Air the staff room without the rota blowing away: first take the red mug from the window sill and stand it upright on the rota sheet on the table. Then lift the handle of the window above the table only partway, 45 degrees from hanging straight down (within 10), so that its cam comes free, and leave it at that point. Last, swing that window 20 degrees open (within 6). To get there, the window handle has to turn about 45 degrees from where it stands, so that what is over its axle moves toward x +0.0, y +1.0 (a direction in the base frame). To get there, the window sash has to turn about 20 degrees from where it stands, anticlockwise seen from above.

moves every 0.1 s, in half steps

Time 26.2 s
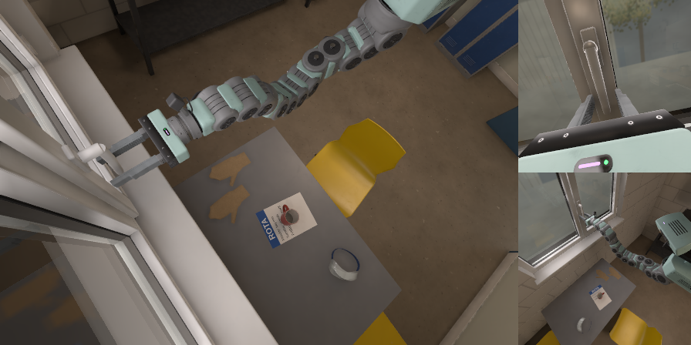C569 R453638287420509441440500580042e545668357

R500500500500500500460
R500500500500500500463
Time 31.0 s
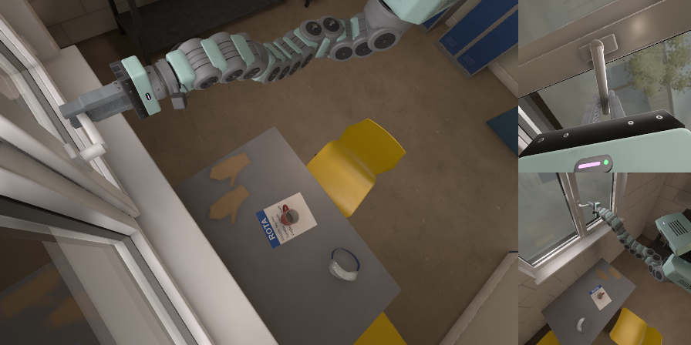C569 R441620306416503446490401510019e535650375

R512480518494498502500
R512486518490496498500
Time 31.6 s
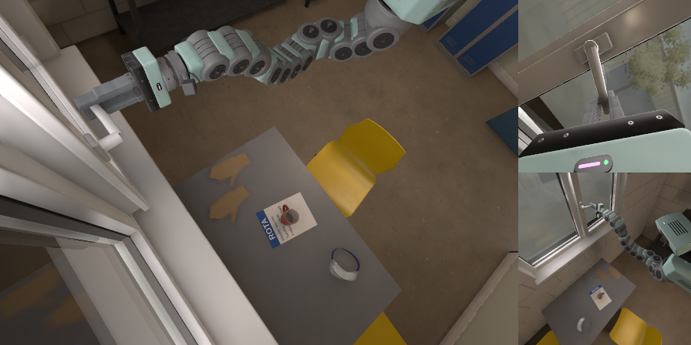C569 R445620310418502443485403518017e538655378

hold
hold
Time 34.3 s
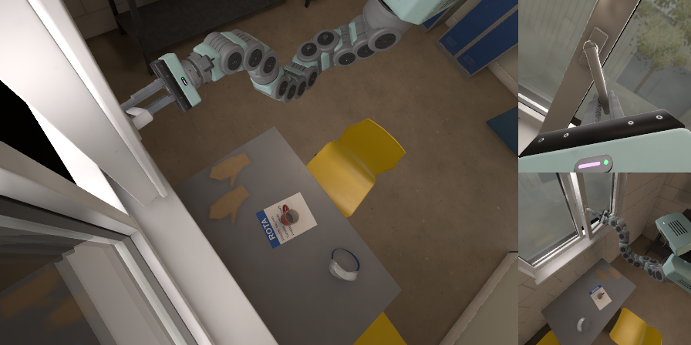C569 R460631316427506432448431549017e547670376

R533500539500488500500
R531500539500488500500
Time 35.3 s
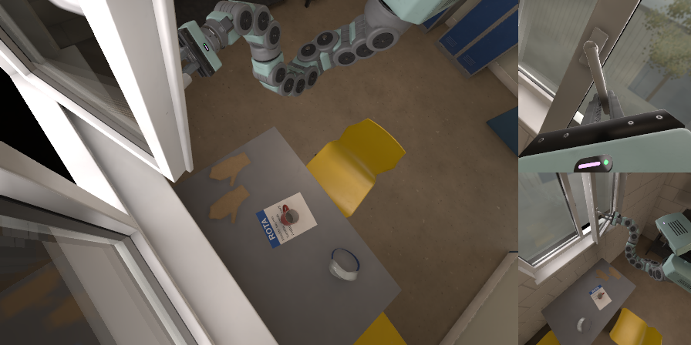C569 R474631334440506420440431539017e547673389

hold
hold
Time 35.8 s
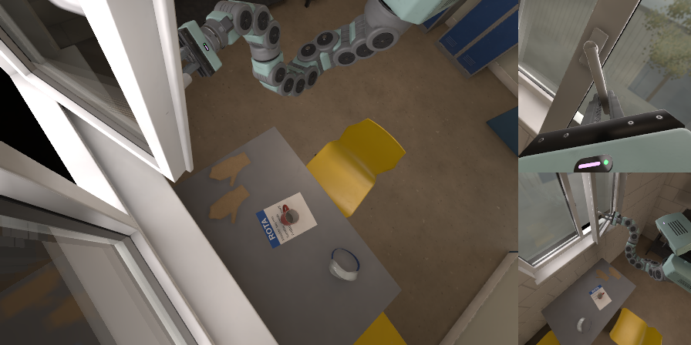C569 R474631334440506420440431540020e547673390

hold
hold
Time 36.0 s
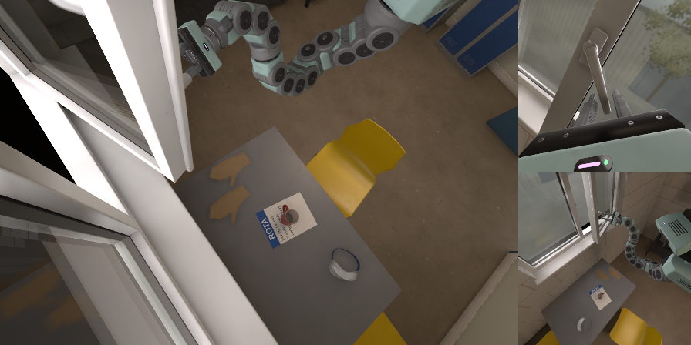C569 R474631334440506420440431540034e547673390

hold
hold
hold
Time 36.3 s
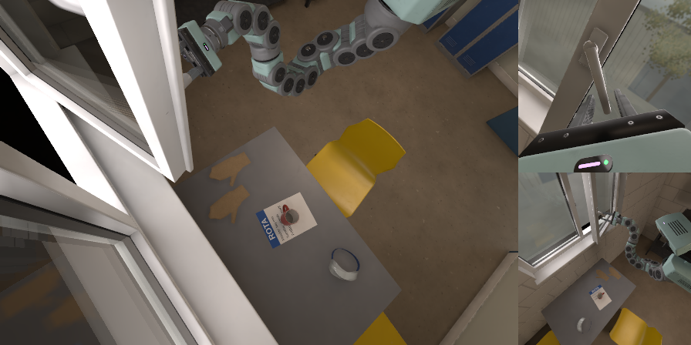C569 R474631334440506420440431540044e547673390

R504500502
R514498518
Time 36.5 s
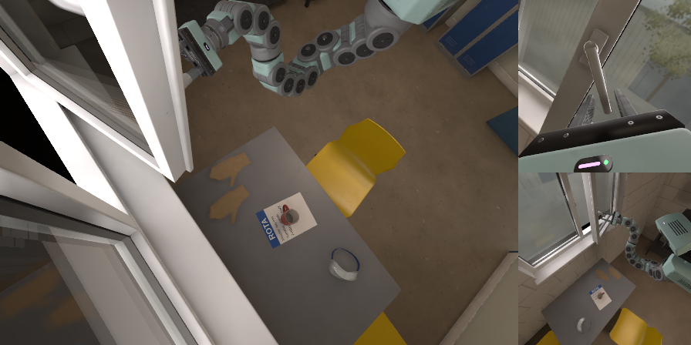C569 R474631334440506420440431540044e547673390

R525498536
R537498551
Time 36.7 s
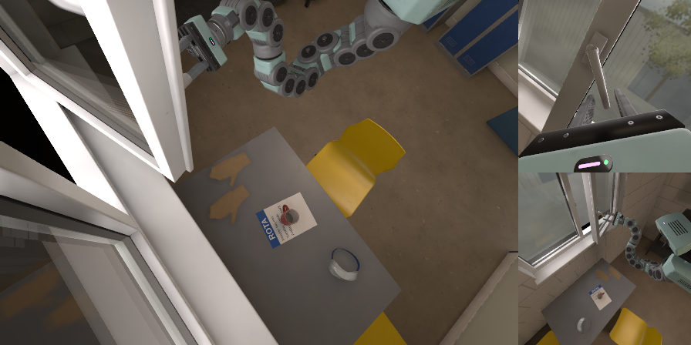C569 R477631340440506420440431540044e548674390

R541498555
R537496549
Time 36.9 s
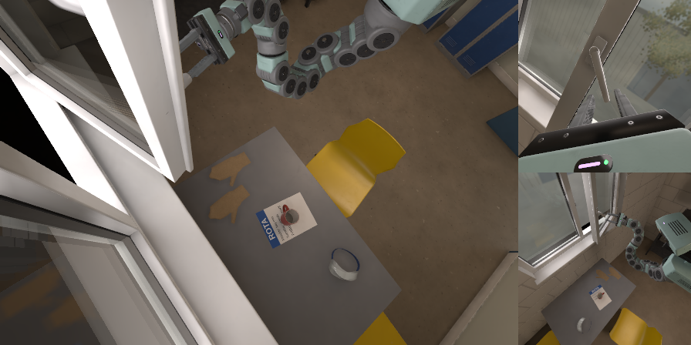C569 R482631346440506420440431540044e550674392

R527496536
R516498520
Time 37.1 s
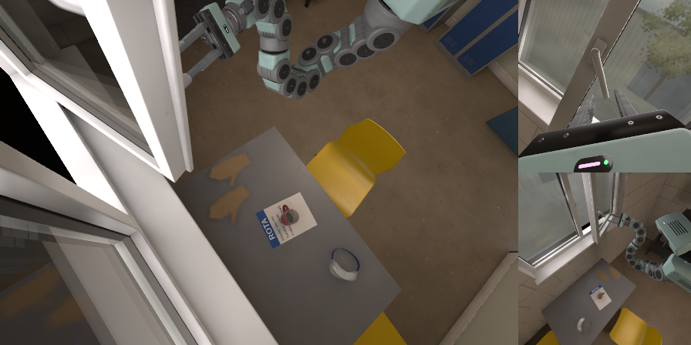C569 R485630349440506420440431540044e550674393

hold
hold
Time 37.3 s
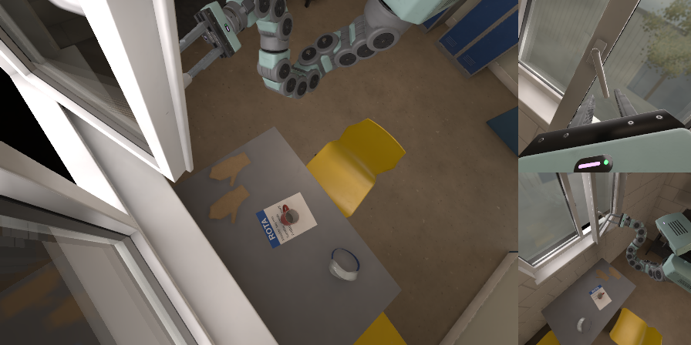C569 R485630349440506420440431540044e550674394

hold
hold
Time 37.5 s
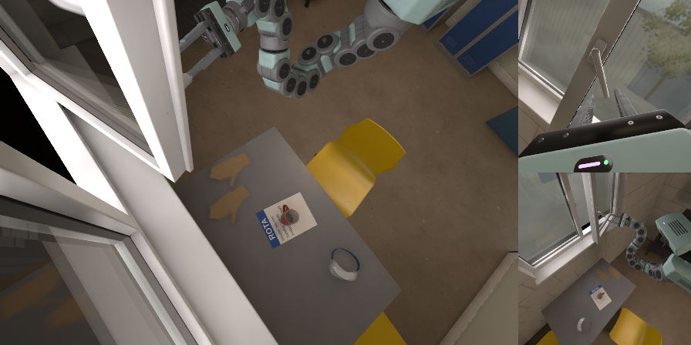C569 R485630349440506420440431540044e550674394

hold
hold
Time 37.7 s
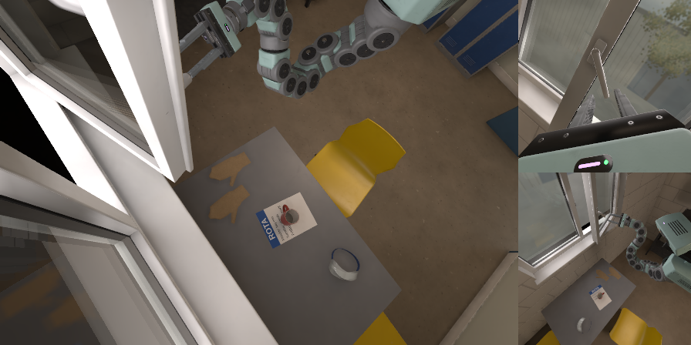C569 R485630349440506420440431540044e550674394

hold
hold
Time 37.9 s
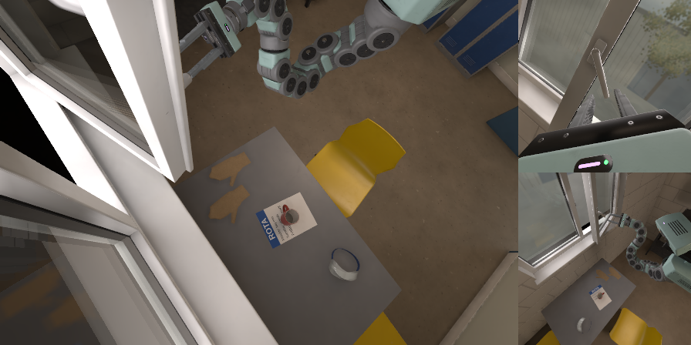C569 R485630349440506420440431540044e550674394

done
